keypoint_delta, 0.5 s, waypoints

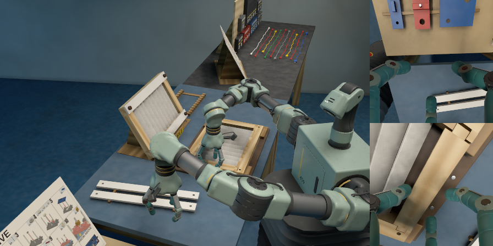R 113 1001 1417, 1 100 2, -37 2 -93, 55, tips 0 -41 147, 26 16 146, -30 17 145. L -59 855 953, 0 100 0, -99 0 -12, 68, tips 0 42 147, 37 -21 146, -36 -21 146. Base. Camera 1886, 0 50 87, 100 0 0

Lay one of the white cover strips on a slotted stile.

R344493384494500512503499486t500501500i510504501m495504501 L500500500t500499500i500500500m500500500 B500500500
